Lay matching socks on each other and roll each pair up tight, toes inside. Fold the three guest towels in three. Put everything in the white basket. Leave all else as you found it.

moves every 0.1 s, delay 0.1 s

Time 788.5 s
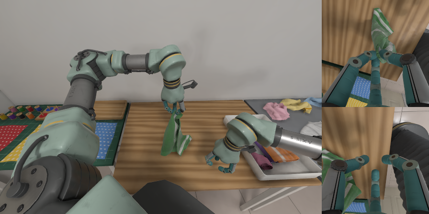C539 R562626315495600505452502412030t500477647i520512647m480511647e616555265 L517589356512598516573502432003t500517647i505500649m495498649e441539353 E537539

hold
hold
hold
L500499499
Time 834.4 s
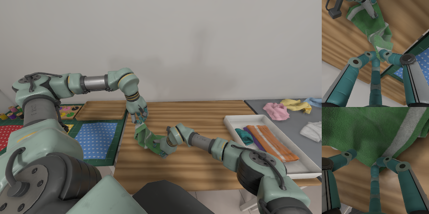C539 R502660346468593520581538455031t500451646i510505646m490504646e565583284 L476611363514599509455514412002t500517647i504499648m494498649e401551336 E537539

hold
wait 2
R501499498
R502499497 L501499498
R504499497 L501500498
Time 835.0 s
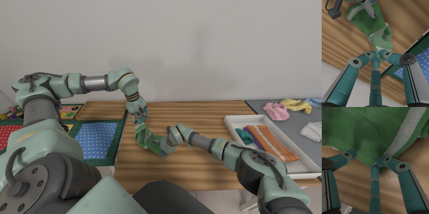C539 R502660346468593520581538455032t500451646i510505646m490505646e565583284 L476611363514599509455514412002t500517647i504499648m494498649e401551336 E537539

R507500496 L502502498
R509500495 L503503497500500499500
R511500494 L504504497
R512499493499500499500 L505506496
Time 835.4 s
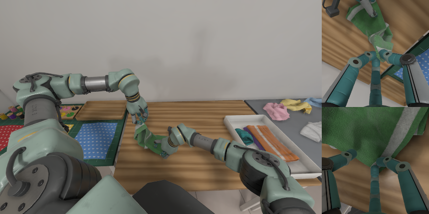C539 R504660345468593520581538455031t500451646i510505646m490504646e567583283 L477612362515599509455515412002t500517647i504499648m494498649e401551336 E537539

R513499492 L505507496499500499500
R514499492499500498500 L506508496
R514499492499500498500 L506509496499501499500
R515499492 L506509497
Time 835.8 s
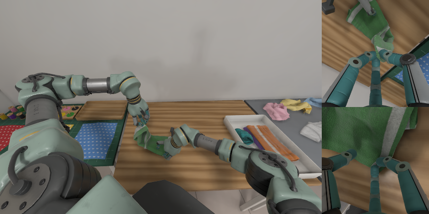C539 R508660344469593519581536455031t500451646i510505646m490504646e570582283 L478614362515598508456514412002t500517647i504499648m494498649e402552337 E537539

R515499492499500498500 L506509497
R515499492 L507510496499500499500
R515499492499499498500 L507510496
R515500492 L507510496499500498500
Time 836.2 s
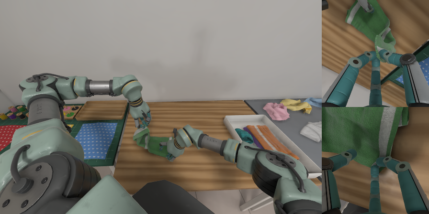C539 R512660341471594518582534454031t500451646i510505646m490504646e574581282 L480618361516598507455514412002t500517647i504499648m494498649e403552338 E537539

R515499492499499498500 L506510496
R514499492 L506510496
R515499493499500498500 L506510496
R514499493 L506510496499500499500
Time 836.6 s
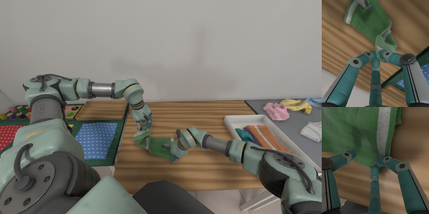C539 R516660339472595517583533455031t500451646i510504646m490504646e577580281 L482621360518598506455514412002t500517647i504499648m494498649e404553339 E537539

R513499493499500499500 L506510496
R513499493499500499500 L506510496499500499500
R512499493499500498500 L506509496
R512499493 L505509497499500499500
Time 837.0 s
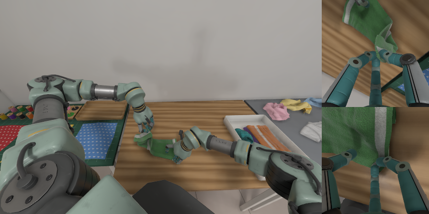C539 R521660338473595516583531454031t500451646i510504646m490504646e580579280 L484625359518598505455513411002t500517647i504499648m494498649e406554340 E537539

R511499494499499498500 L505508497
R510500494 L504507497
R509499495499499499500 L504506497499501499500
R508500495499500498500 L504505497
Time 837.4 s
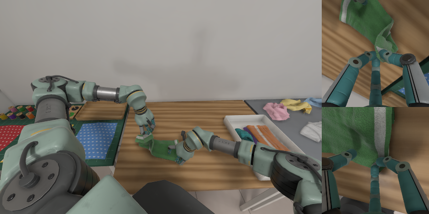C539 R524660336475596515584529455031t500451646i510504646m490504646e583578279 L485628359519598505456513411002t500517647i504499648m494498649e407555341 E537539

R507499496497500496500 L504505497
R506500496496500493500 L503504497500500499500
R505499497495499491500 L503504497
R504500497494499489500 L502503497
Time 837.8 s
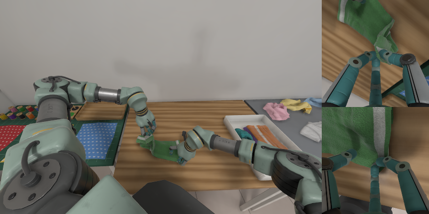C539 R526660335479597512585524454031t500451646i510504646m490504646e583576279 L486630358520598504455513411002t500517647i504499648m494498649e408556341 E537539

R504500497494499489500 L502503497
R504500497494499489500 L502502497
R504500497495499489500 L502502498
R504500497495499490500 L502501498
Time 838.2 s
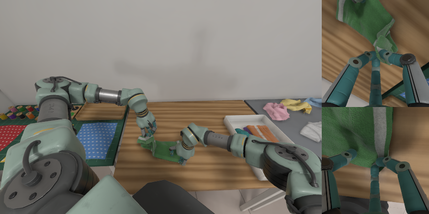C539 R528660335490599505588511454031t500451646i510504646m490504646e577573283 L487631358521598504455513411002t500517647i504499648m494498649e408556342 E537539

R502499497496500492500
R501499498497500493500 L501500498
R501499498
hold
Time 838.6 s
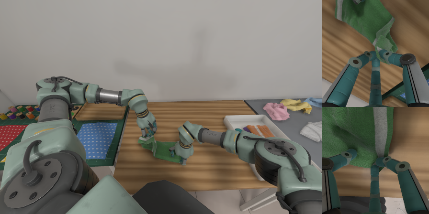C539 R529660334499600501589502454031t500451646i510504646m491504646e572571285 L487632358521598504456513411002t500517647i504499648m494498649e409556342 E537539

hold
hold
R500500498
hold
R500501498
hold
hold
R500501498
R500502498
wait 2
Rt500501501m500501501
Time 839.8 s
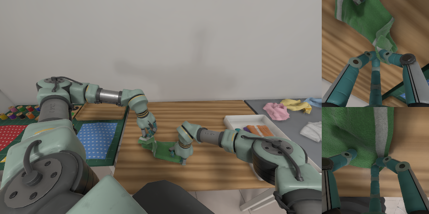C539 R529661334500600501589500454031t500451646i510504646m491504646e570571285 L487632358521598504455513411002t500517647i504499648m494498649e409556342 E537539

Rt500505501i497500501m504499501
Rt500505500
Ri496499501
R501502498t500505500i495498500m505498500
Rt500505500i499500500m506498500
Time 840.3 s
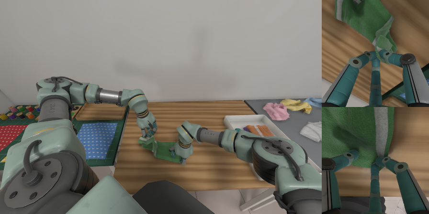C539 R529660334500600501589500454026t500455647i509504647m492503647e570571286 L487632358521598504455513411002t500517647i504499648m494498649e409556342 E537539

R500502498t500505500i499501499m502501499
R500502498t500505500
R500501498t500505500
R500501498t500505500
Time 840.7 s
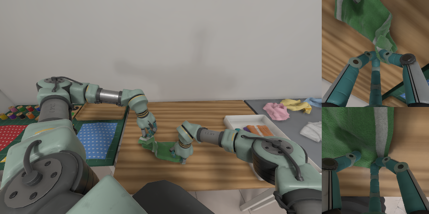C539 R529660334500600501589500454022t500460647i509504647m493502647e570570286 L487632358521598504455513411002t500517647i504499648m494498649e409556342 E537539

Rt500505500
Rt500506500
Rt500506500i499500500
Rt500506500
R501502498t500506500
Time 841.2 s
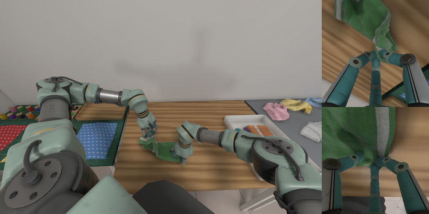C539 R529660334500600501589500454018t500466647i509505647m493502646e570570285 L487632358521598504455513411002t500517647i504499648m494498649e409556342 E537539

Rt500506500
Rt500506500
R501501498t500506500
R501501498499500500500t500507499
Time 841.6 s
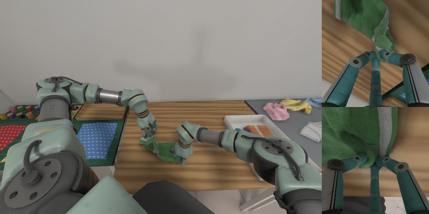C539 R529660334500600501589500454014t500472647i509505647m493502647e570570285 L487632358521598504455513411002t500517647i504499648m494498649e409556342 E537539

Rt500507499m501501500
R501502498t500507499
Rt500506498i493496497m506497497
Rt500513495i485491491m515492491
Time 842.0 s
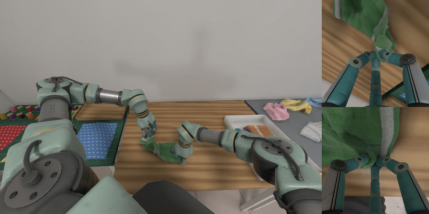C539 R529660334500600500589500454012t500476647i509505647m494503647e570570286 L487632358521598504455513411002t500517647i504499648m494498649e409556342 E537539

Rt500519491i478487484m522488484
Rt500518491i479488484
Rt500515493i479489485
hold
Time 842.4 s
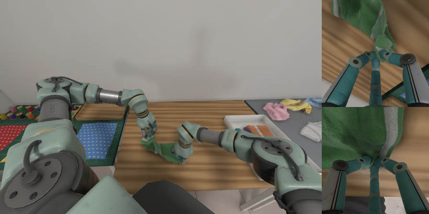C539 R529661334500600500589500454003t500481645i507502645m497499644e570571285 L487632358521598504455513411002t500517647i504499648m494498649e409556342 E537539

hold
R500501498
hold
R500502498
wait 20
R500501498
hold
hold
R500498498 L501497499
R500494498 L501496499
R500488498 L502494499
R501483498 L502492498
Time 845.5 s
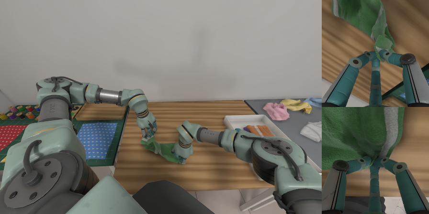C539 R529660334500600500589500454003t500482645i507502645m497499644e570571286 L487632358521598504455513411002t500517647i504499648m494498649e409556342 E537539

R502478498501500500500 L503490498500500501500
R504476498502499501500 L503489498501500501500
R505475499 L504488498
R507475500502498502500 L505488498502500501500
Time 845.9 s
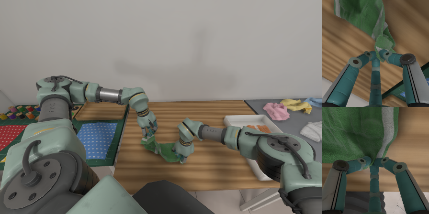C539 R529655334500600500589500454003t500482645i507502645m497499644e572566285 L488630357520598504455513411002t500517647i504499648m494498649e409556342 E537539

R509475501502498502500 L505487498
R510476502503498502500 L505487498502500501500
R512476503503498502500 L505487497
R513477503503498502500 L505487497502500502500
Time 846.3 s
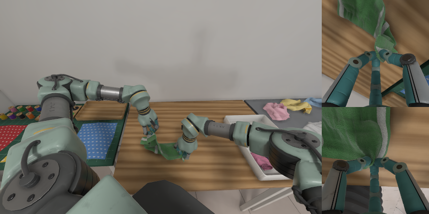C539 R532648335498600503590503456003t500482645i507501645m497499644e576561284 L489626357519598506455514412002t500517647i504499648m494498649e410555343 E537539

R514477504 L505487496
R515477504503498502500 L506487497
R516477505 L506486497502500501500
R516477505503498502500 L506486497
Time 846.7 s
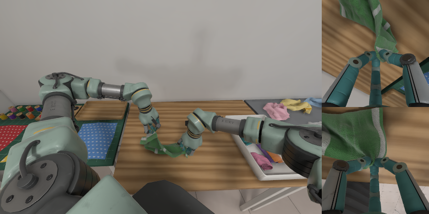C539 R536641336496600505590506458003t500482645i507501645m497499644e581557283 L491623357518598507455514412002t500517647i504499648m494498649e412553344 E537539

R515477505503498502500 L506486497502500501500
R514477505503498502500 L506486497
R514478505503498501500 L506486498502500502500
R514478505503498501500 L506486498
